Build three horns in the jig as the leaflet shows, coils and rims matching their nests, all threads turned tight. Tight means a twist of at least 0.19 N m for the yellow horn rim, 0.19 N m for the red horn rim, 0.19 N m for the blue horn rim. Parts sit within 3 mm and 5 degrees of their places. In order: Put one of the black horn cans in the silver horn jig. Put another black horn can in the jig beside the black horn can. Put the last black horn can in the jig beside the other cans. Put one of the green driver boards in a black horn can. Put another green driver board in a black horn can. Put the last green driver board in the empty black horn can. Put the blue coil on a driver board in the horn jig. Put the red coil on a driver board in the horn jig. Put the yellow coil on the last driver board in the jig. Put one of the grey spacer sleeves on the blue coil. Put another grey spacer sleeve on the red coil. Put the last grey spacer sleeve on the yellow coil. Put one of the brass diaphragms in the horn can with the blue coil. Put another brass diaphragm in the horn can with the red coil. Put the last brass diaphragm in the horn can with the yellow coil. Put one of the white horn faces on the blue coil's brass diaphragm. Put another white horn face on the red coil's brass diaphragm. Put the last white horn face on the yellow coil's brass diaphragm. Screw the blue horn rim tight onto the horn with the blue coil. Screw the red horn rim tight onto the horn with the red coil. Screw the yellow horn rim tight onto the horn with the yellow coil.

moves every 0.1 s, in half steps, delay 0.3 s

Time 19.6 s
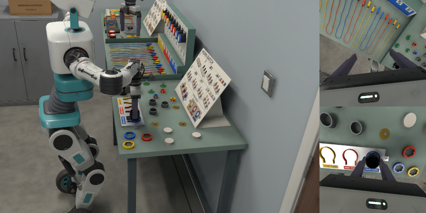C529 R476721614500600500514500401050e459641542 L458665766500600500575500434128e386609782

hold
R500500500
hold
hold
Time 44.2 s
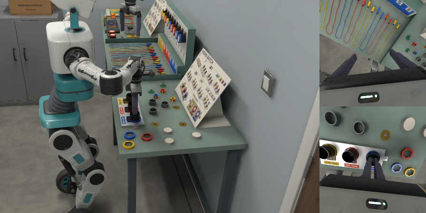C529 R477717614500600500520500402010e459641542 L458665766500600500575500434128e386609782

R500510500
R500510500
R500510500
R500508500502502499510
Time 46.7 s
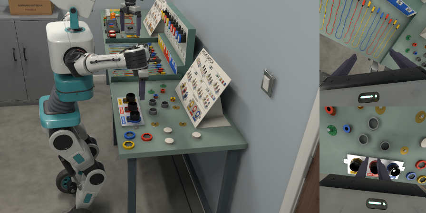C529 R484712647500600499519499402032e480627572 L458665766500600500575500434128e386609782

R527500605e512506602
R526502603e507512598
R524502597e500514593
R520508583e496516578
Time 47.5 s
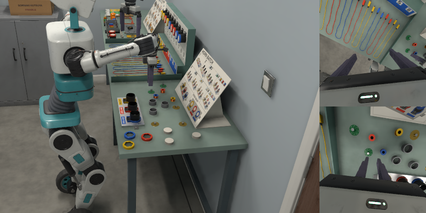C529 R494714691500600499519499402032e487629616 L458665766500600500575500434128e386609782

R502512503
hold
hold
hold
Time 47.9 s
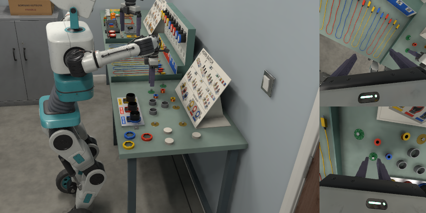C529 R495718696500600500519500402032e486633623 L458665766500600500575500434128e386609782

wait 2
R502514499
R502526499
R502530499
R500528500
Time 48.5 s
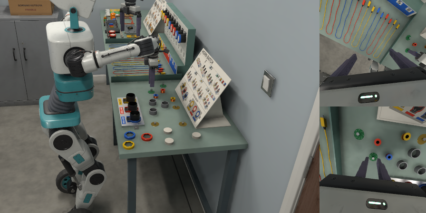C529 R495718696500600500519500402032e486633623 L458665766500600500575500434128e386609782

R498522501
R500512500
hold
hold
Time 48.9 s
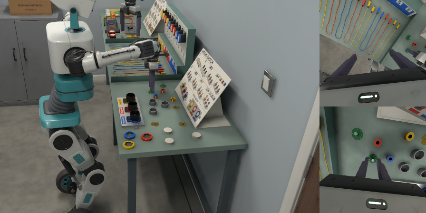C529 R496724696500600500519500402032e487636624 L458665766500600500575500434128e386609782

R500500500500500500468
hold
hold
hold
hold
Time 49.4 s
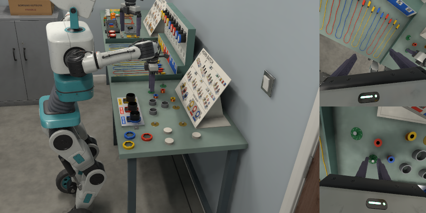C529 R496726696500600500519500402032e487637624 L458665766500600500575500434128e386609782

hold
R498498501
R498488501
R499472498
R498448491
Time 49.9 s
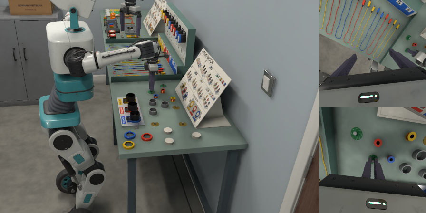C529 R496726696500600500519500402010e487637624 L458665766500600500575500434128e386609782

R494432482e496458478
R482440456e499456453
R472458431e501462429
R466480413e501474416
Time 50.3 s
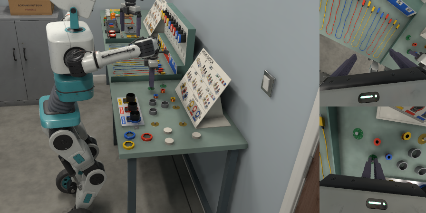C529 R495717695501600500519500402011e487634622 L458665766500600500575500434128e386609782

R464494407e499484413
R461500406e495488411
R462502403e489492410
R462502403e485496411
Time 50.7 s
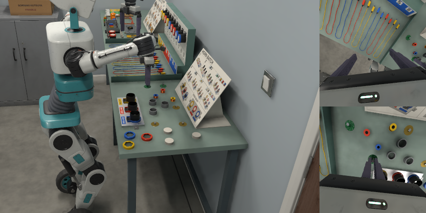C529 R489710679501600501519501402011e487626608 L458665766500600499575500434128e386609782

R461502406e481502412
R466502413e476504415
R468502419e472506423
R474500432
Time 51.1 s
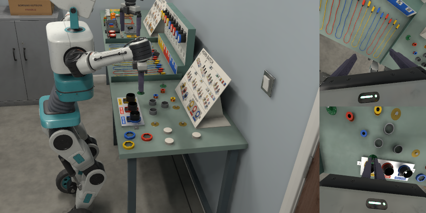C529 R481710659501600501519501402011e484624588 L458665766500600499575500434128e386609782

R477502447
R485504461
R488508471
R492508483
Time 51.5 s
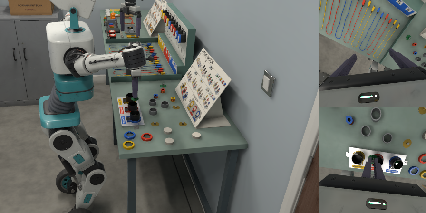C529 R474710643501600501519501402011e478625570 L458665766500600499575500434128e386609782

R497506492
hold
R500502500
hold
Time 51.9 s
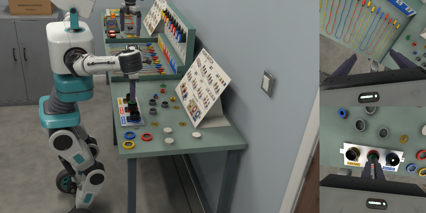C529 R472711637500600500519500402011e476627564 L458665766500600500575500434128e386609782

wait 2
R502502499
R503506498
R502508499
R500510500
R500510500
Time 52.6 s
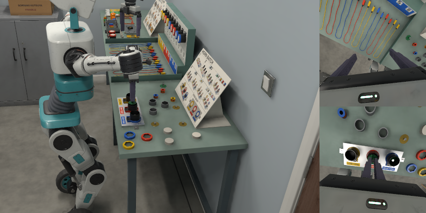C529 R472712637500600500519500402011e476628564 L458665766500600500575500434128e386609782

R500510500
R500510500
R500510500
R500510500
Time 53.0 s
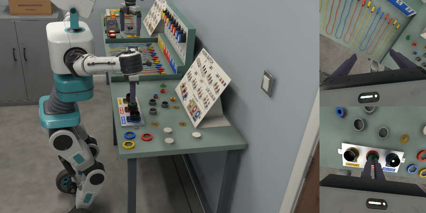C529 R472714637500600500519500402011e476629564 L458665766500600500575500434128e386609782

R500510500
R500510500
R500510500
R500510500
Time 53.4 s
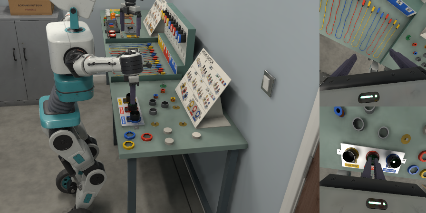C529 R472716637500600500519500402011e477630564 L458665766500600500575500434128e386609782

R500510500
R500512500
R500512500
R500510500
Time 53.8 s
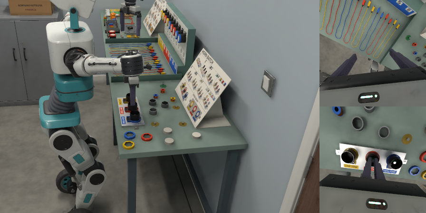C529 R472718637500600500519500402011e477631565 L458665766500600500575500434128e386609782

R500508500
R500506500500500500510
R500504500500500500503
hold
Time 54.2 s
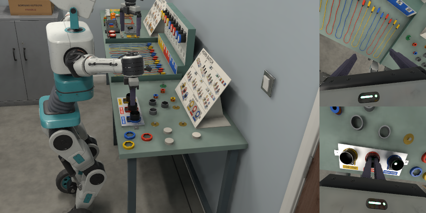C529 R472721637500600500519500402011e478632565 L458665766500600500575500434128e386609782

hold
hold
hold
hold
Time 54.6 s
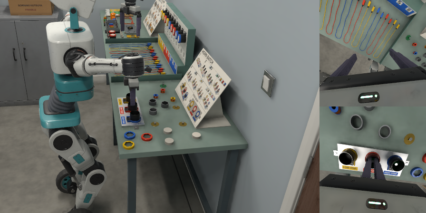C529 R472722637500600500519500402013e478632565 L458665766500600500575500434128e386609782

hold
R500498500 L502502499
R499490498e496486498 L508508491500502500500
R499482498e495488496 L519516483500506500460
R498478501e496490498 L534530469500512500460
R500474500e494488495 L550542457502518499460
R502464499 L560552447502520499500
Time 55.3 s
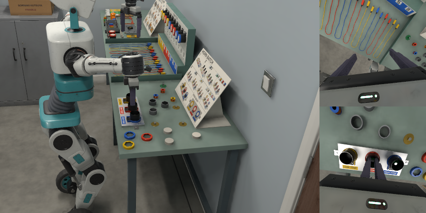C529 R472720637501600500519500402013e478631565 L460666765500600500575500433128e387609782

R504454492500500500540 L565556443499522498460
R511446469500500500540 L566558442499524498460e573508470
R519444443500500500540 L566558442499522498461e573510464
R525456423500500503540 L567556439499522498500e575516463
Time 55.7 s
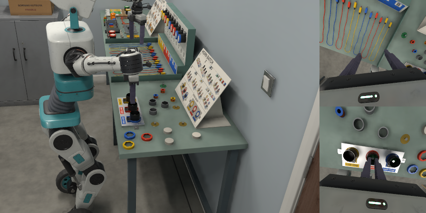C529 R472713636501600500519500402014e476628564 L471675755499600501565501424079e398608778

R528472418498500501525 L567556439499524498500e574524462
R526484425 L566558442500524497500e573528457
R523488437 L566558445500522497500e569532452
R516490452 L568556444499522498500
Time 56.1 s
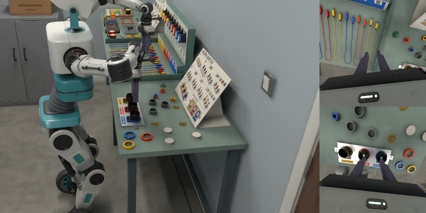C529 R477703623500600501519501402054e466630551 L485688742499600500551500414032e414611771

R512494466 L566556442499522498500
R509496478 L563554444500522497500
R506496488 L558554451502520499500
R502498496500500500500 L545550461502516499500
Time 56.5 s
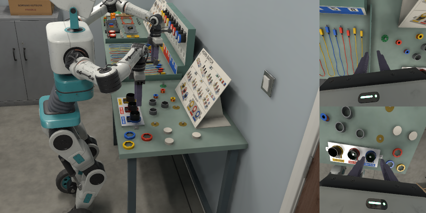C529 R481700611500600500519500402059e456637541 L500701729499600499535500406032e430619760

L532546473500512497500
L521538484
L511530492499502498500
L506520498
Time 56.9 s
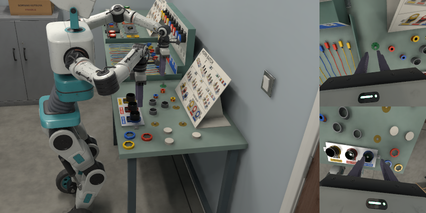C529 R482699609500600500519500402059e454639539 L511712719499600500522501402032e442629747

L503512500500502500500
hold
hold
hold
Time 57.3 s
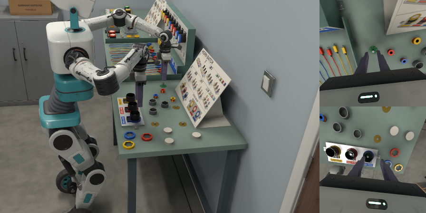C529 R482699609500600500519500402059e454639539 L513718717500600500520500402032e445634745

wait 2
L498512497
L498524494
L498532497
L499530498
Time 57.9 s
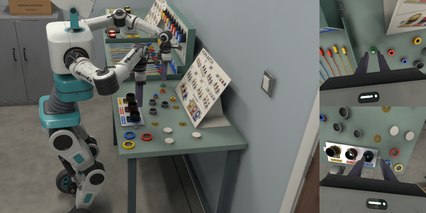C529 R482699609500600500519500402059e454639539 L513719717500600500519500402032e445635744

L499520498
L499512498
hold
hold
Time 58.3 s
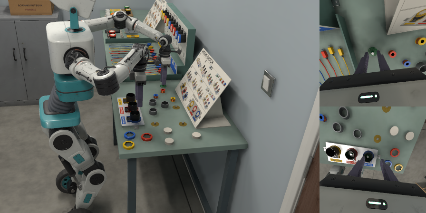C529 R482699609500600500519500402059e454639539 L513725717500600500519500402032e445638744

L503500500500500500468
hold
L500500500
hold
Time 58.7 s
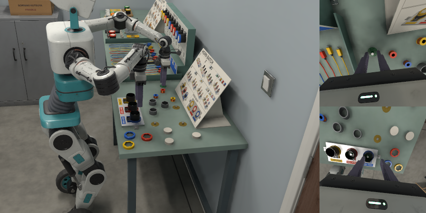C529 R482699609500600500519500402059e454639539 L513726717500600500519500402032e446638744

hold
hold
L500496500
L500484500
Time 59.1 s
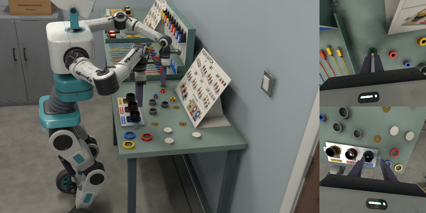C529 R482699609500600500519500402059e454639539 L513726717500600500519500402010e446639744

L499468498e496476498
L493444490
L483428478
L462440453
L442466431
